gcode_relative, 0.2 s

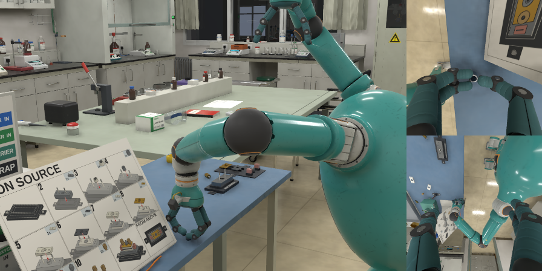R 283 64 507, -3 26 -97, -99 -14 -1, 126, tips 0 -75 146, 12 74 147, -12 74 147. L 406 389 9, 0 0 -100, 100 -1 0, 7, tips 0 14 129, 12 -10 131, -12 -10 130. Base. Camera -202 1351 567, 49 -84 -24, -87 -50 -1

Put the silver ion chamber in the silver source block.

T2 G91 G1 X0.0 Y0.0 Z0.0 A0.0 B0.0 C0.0 S0.0
T2 M100 (thumb) 0.0 -3.3 0.1
T2 M100 (index) 0.0 2.8 0.0
T2 M100 (middle) 0.0 2.8 -0.1
